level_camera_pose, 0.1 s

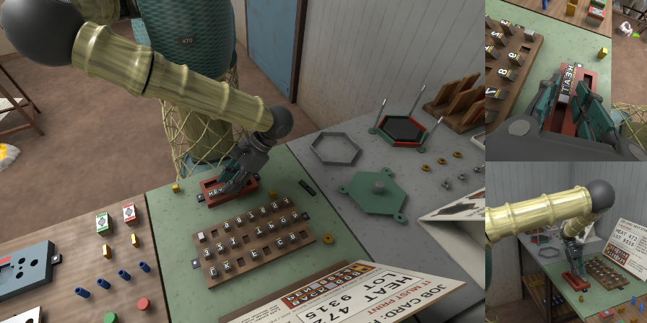R -80 621 447, -59 77 -25, -38 0 93, 30. Base. Camera 1529, -5 76 65, 100 6 0
R480655362441577475462500593030 B500500500

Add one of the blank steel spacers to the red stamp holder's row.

R480655362441577475462501592033
